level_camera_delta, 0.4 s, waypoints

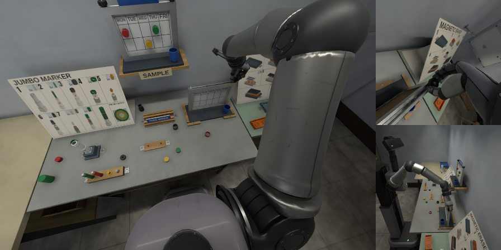R 229 403 502, 0 100 0, 87 0 50, 19, tips 13 23 104, 20 54 105, 6 54 105, -8 36 47. Base. Head -12 59. Camera 1410, 0 86 52, 100 0 0

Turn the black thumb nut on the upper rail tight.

R500500500500526500507t500497500i500505501m500505500r500500500 B500500500
